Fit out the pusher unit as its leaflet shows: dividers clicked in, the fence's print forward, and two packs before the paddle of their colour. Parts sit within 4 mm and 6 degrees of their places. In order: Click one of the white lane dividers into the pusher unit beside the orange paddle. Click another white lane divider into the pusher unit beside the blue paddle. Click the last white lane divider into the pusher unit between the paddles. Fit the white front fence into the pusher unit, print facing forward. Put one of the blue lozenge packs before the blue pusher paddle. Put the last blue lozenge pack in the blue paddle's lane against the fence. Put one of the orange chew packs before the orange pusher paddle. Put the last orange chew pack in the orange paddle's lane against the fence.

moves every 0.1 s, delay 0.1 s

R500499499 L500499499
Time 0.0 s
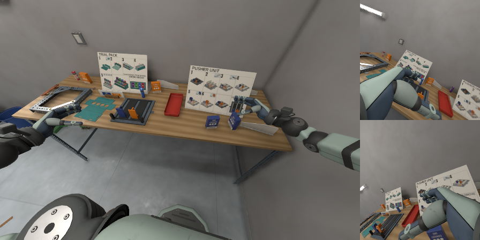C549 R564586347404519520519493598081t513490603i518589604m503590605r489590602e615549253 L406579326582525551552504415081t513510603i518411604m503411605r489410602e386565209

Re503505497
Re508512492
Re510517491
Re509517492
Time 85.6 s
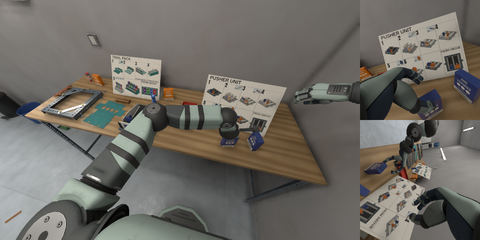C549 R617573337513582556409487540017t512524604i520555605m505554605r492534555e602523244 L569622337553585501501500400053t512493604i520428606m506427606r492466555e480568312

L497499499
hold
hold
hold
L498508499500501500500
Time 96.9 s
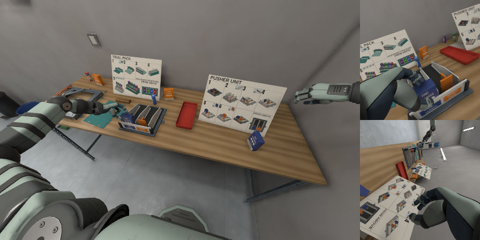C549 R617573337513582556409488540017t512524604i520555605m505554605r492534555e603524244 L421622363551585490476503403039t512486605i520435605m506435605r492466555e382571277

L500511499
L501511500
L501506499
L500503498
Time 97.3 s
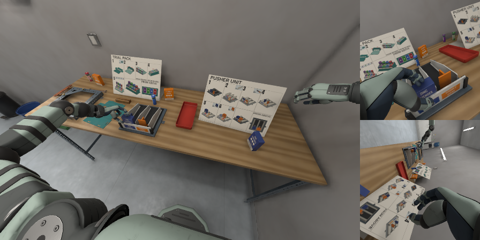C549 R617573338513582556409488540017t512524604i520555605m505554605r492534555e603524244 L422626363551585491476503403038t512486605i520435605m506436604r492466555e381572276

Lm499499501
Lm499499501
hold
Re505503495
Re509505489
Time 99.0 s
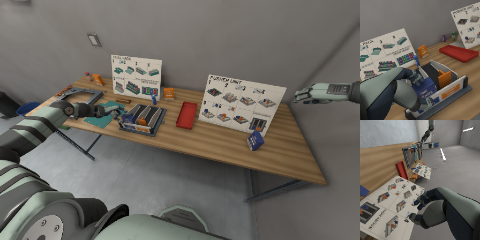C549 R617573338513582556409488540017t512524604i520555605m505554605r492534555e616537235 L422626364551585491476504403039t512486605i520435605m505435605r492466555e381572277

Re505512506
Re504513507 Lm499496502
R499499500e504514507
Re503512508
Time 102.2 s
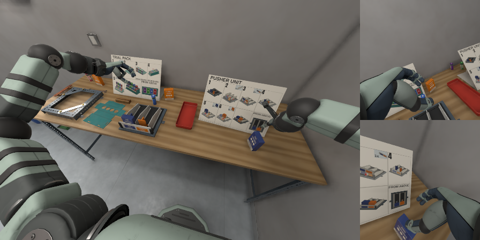C549 R605610337492589544598498520049t512509604i520570605m505570605r492534555e607539259 L443573378557582507482520404039t512486605i520435605m505434605r492466555e391558290

R500527498505513502500i500502500e479502524
R501520498
R501511497501501500500
R501504498
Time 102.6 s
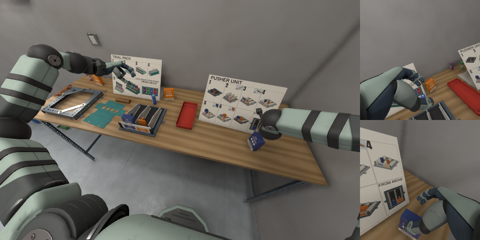C549 R605621337501585553600500499054t512506604i520572605m505573605r492534555e599539268 L443573378557582507482520404039t512486605i520435605m505434605r492466555e392558289

hold
hold
hold
hold
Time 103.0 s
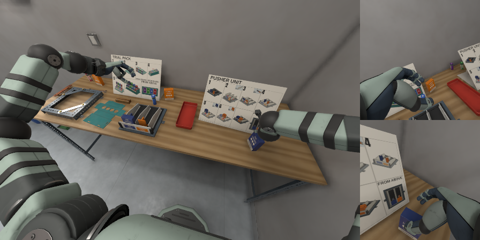C549 R605622337501585553600500498054t512506604i520572605m505573605r492534555e598540269 L442573378557582507482520404039t512486605i520435605m505434605r492466555e391558290

hold
hold
R501500498
R502500498
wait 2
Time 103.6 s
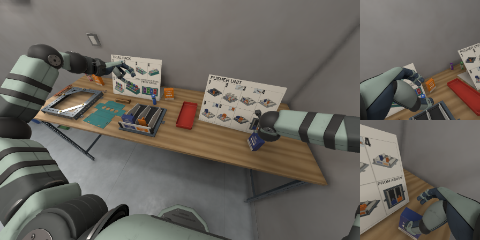C549 R605622337501585553600500498054t512506604i520572605m505573605r492534555e598540269 L443573378557582507482520404039t512486605i520435605m505434605r492466555e391558290

hold
R504508498
R507517499t500503500i500498500m500498500
R507522499500499500500t501504500m500499500 L502499499
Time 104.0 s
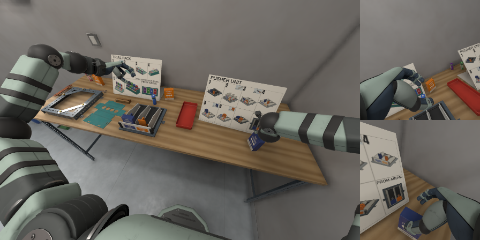C549 R606625337501585553600500498054t512506604i520572605m505573605r492534555e599541270 L443573378557582507482520404039t512486605i520435605m505434605r492466555e392558290

R505522499t501509500i500496500m500496500r500500499
R503519498t500503500m500498500r500500501
R501514498t500503500i500495500m500495500
R500509499t500504500i500495500m500495500r500500501
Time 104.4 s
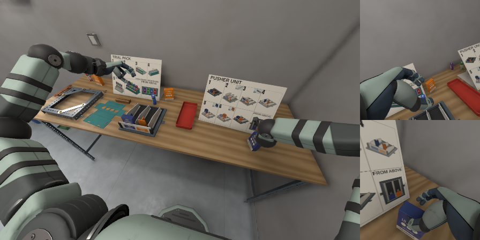C549 R608634337500585553600500499044t513512604i520568605m505569605r492534556e599547272 L443573378557582507482520404039t512486605i520435605m505434605r492466555e391558290

R501505499i500495500m500495500
R501504499i500495500m500495500
R501504499500500501500t500499500i500495500m500495500
Ri500495500m500495500
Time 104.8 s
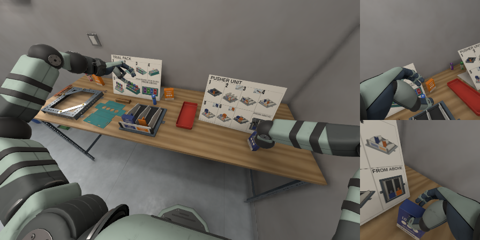C549 R608635337501585553600499499036t513515604i520562605m505563605r492534555e600548273 L443573379557582507482520404039t512486605i520435605m505434605r492466555e392558290

Ri500495500m500495500
Ri500495500m500495500
Ri500495500m500495500
Ri500495500m500495500
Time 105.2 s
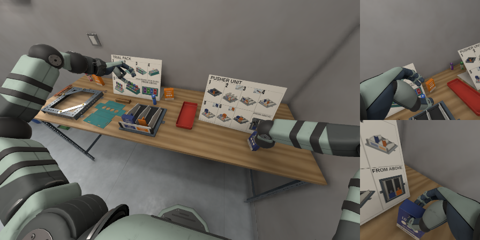C549 R608635337500585553600500499031t513513604i520556605m505557605r492534554e600548273 L443573379557582507482520404039t512486605i520435605m505434605r492466555e392558290

Ri500495500m500495500
Ri500495500m500495500
Ri500499500m500495500
Rt500505500i500498499m500499499r500500501
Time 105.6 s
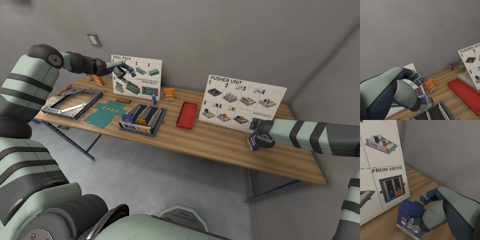C549 R608635337500585553600500499027t513513604i520552606m505552606r492534554e600548273 L443573379557582507482520404039t512486605i520435605m505434605r492466555e392558290

Rt500512499i499495498m500497498r500500499
R500500498t501519497i499492498m500494497r500500498
R500485497t501519496i499492497m500493497r500500498
R500468495500498499500t501519496i498490497m500491497r500500498 L501499498
R497465490501488493500t501513498i499492498m499493498r500500498
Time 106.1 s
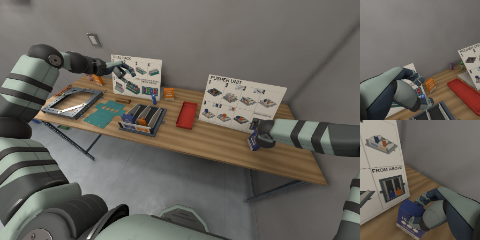C549 R608633337500585553600500500023t513516604i520551605m505551605r492534553e600546271 L443573379557582507482520404039t512486605i520435605m505434605r492466555e392558290

R493473485502478488500r500500498
R493482485503473486500r500500498e522494468
R494489487505471485500r500500498e527500462
R496494489506474487500t502516497i498492497m500493497r500500498e524500461
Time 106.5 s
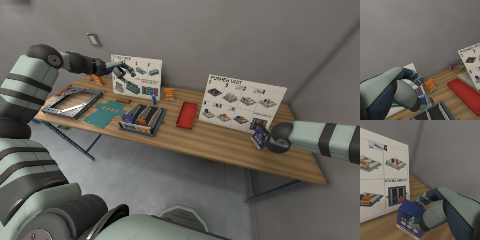C549 R605621332498584554595485527023t512515605i521550606m505551606r492534550e606539260 L443573378557582507482520404039t512486605i520435605m505434605r492466555e392558290

R497496490506478490500t502518496r500501498e523504460
R496496491505481492500t502520496i498491497m500492496e524512459
R496495492506481492500e523519461
R496495491507481492500r500501499e520524464
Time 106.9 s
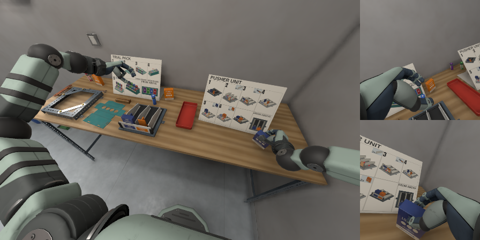C549 R602619328491580559575466557023t513515605i520551606m505551605r492535548e618543239 L443573378557582507482520404039t512486605i520435605m505434605r492466555e391558290

R496495490508480493500e517527468
R496496489508481493500e513525472
R497495490508484494500e509520477
R496496492507488496500e505515486
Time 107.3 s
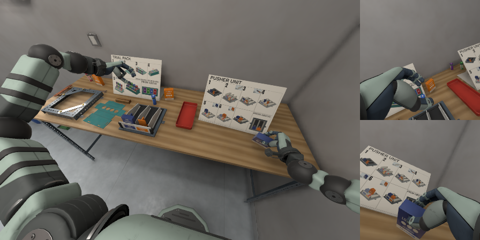C549 R600617324483575563553453571023t513516605i520551606m505551605r492536547e624553226 L443573379557582507482520404039t512486605i520435605m505434605r492466555e391558290

Rt501514497i499492497m500494497e503506494
R499500497
hold
Ri498493498m499494498
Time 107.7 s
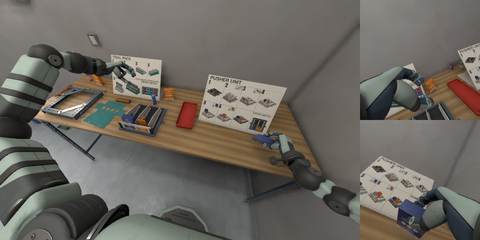C549 R599617323479573565546448572023t513515605i520550606m506551605r492536547e624555224 L443573379557582507482520404039t512486605i520435605m505434605r492466555e391558290

hold
hold
B499504500
B496513499
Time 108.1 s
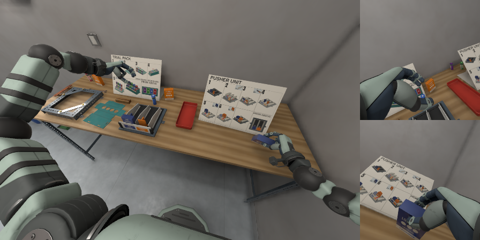C549 R599617323479573565546448572023t513515605i520551606m505551606r492536547e624555224 L443573379557582507482520404039t512486605i520435605m505434605r492466555e391558290

B492524499
B488534498
B485542498
R496497499500500499500 B483550498
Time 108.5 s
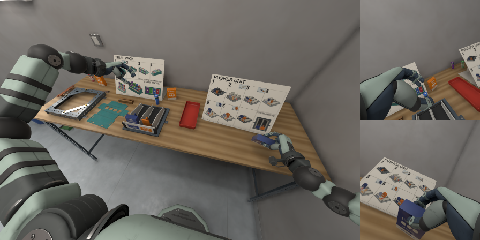C549 R598617323479573565546449572023t513515605i520551606m505551606r492536547e620555224 L442573378556582507482520404039t512486605i520435605m505434605r492466555e387558289

B481556498
B480560497
B480561497
B480561497
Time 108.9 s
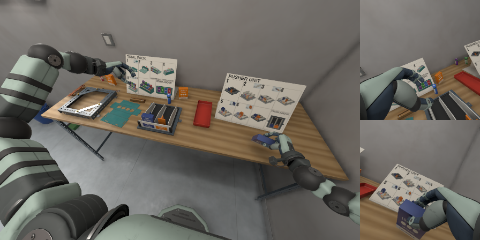C549 R599617323479573565546448572023t513515605i520551606m505551606r492536547e624555224 L443573379557582507482520404039t512486605i520435605m505434605r492466555e391558290

B480558497
R501500498 B482554498
B484549498
B486542498
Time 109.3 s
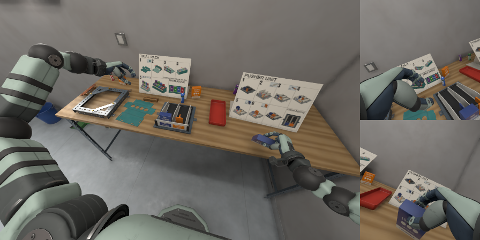C549 R600617323480573565546448572023t513515605i520551606m505551606r492536547e625555224 L443573379557582507482520404039t512486605i520435605m505434605r492466555e392558290

B488533498
B492523499
L503498498501500500500 B496512500
hold
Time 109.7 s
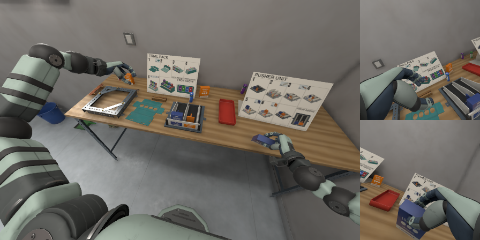C549 R600617323480573565546448572023t513515605i520551606m505551606r492536547e626555224 L443573379557582507482520404039t512486605i520435605m505434605r492466555e393558290

hold
hold
hold
hold
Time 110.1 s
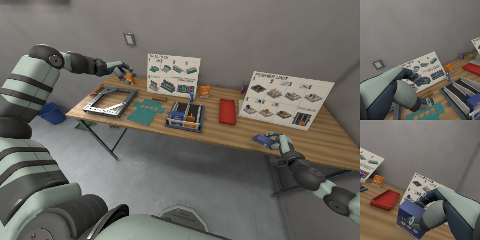C549 R599617323479573565546449572023t513515605i520551606m505551606r492536547e624555224 L443573379557582507482521404039t512486605i520435605m505434605r492466555e391559290

hold
hold
hold
hold
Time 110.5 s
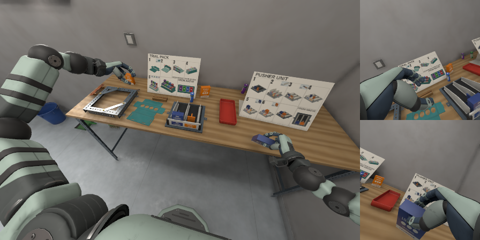C549 R599617323480573565546448572023t513515605i520551606m505551606r492536547e625555224 L443573379557582507482521404039t512486605i520435605m505434605r492466555e391559290

hold
R487497502501499500500
R471495506501498500500
R457492511501497499500
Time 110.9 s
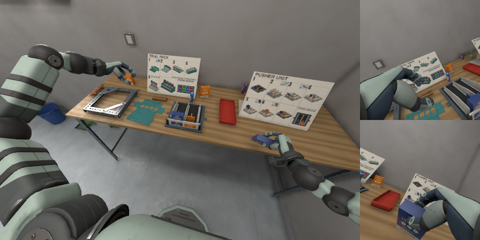C549 R597617324479573565545448572023t513515605i520551606m505551606r492536547e624555226 L443573379557582507482521404039t512486605i520435605m505434605r492466555e391559290

R446489514502496498500
R441489515503495499500
R438489516503494499500t502517497i499491497m500493497
R438489516504493498500t502518496m500492497
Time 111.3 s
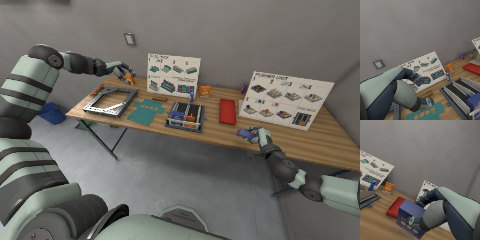C549 R576613330477572566540445573023t513515605i520551606m505551606r492536547e621553244 L443573379557582507482521404039t512486605i520435605m505434605r492466555e391559290

R438489515504493498500t502519495i499490496m500492496
R439489515504492499500
R439490515504492499500t501516497i499492497m499493497
R439492515504493499500t501515498i499493498m499494498e466502535
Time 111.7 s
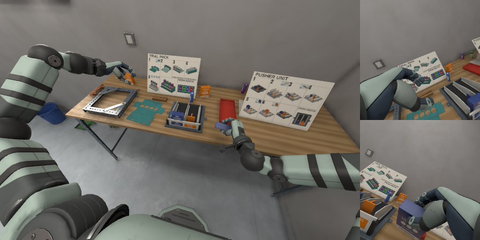C549 R549608337472569567531440574023t513516604i520551605m505551605r492536547e607551266 L443573379557582507482521404039t512486605i520435605m505434605r492466555e391559289

R438493515504493499500e471512530
R439495515504493499500t501517497i498492498m500493497e472520528
R440497515504493499500t502518496i498491497m500492496e469525527
R440502515504494499500t502519495i498490496
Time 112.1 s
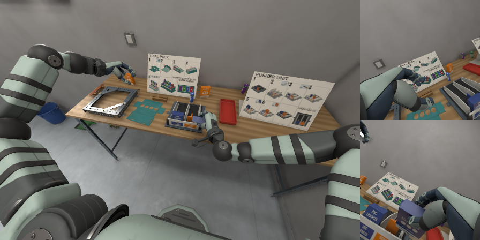C549 R521605345466565568522436573023t513516605i521551606m505551606r492536547e593555280 L443573378557582507482521404039t512486605i520435605m505434605r492466555e392559289

R442508515503495499500
R454518511502497500500
R469525507501498500500
R485521503
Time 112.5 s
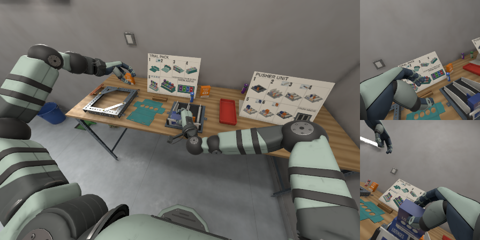C549 R497609352462563568516432572023t513516605i520551605m505551605r492536547e576564291 L443573378557582507482521404039t512486605i520435605m505434605r492466555e392559289

R496515499t501514497i499493498m500495498
R502508498
hold
R501500499
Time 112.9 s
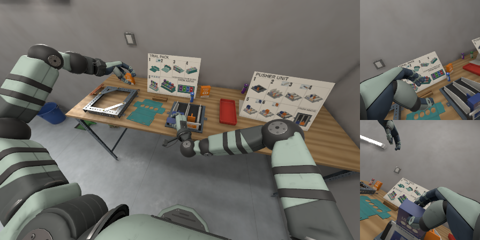C549 R493617353461563568515432572023t513516604i521551606m505551605r492536547e568566293 L443573378557582507482521404039t512486605i520435605m505434605r492466555e392559289

hold
hold
hold
R501503503501501500500
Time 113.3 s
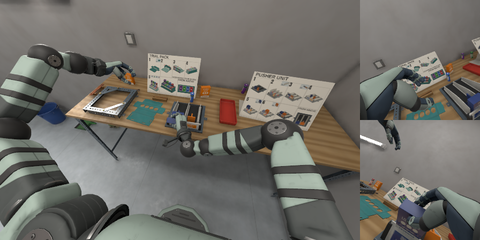C549 R493617353461563568515432572023t513516604i521551606m506551606r492536547e568566293 L443573378557582507482521404039t512486605i520435605m505434605r492466555e392559289

R500506507502502499500
R501505511
R503501514
R505500515
